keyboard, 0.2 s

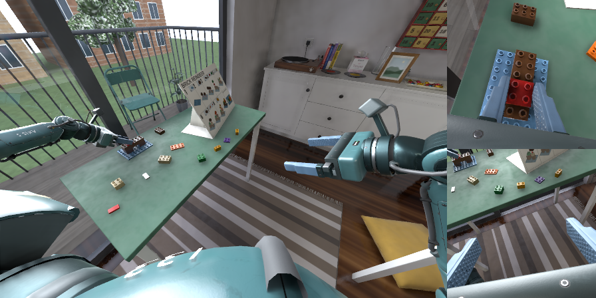R 199 257 271, -54 56 63, 73 -5 68, 110. L -437 421 529, 40 71 58, 82 0 -57, 31. Base. Camera 483, 0 67 75, 100 0 0

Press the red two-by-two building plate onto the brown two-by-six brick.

L> r1 z10
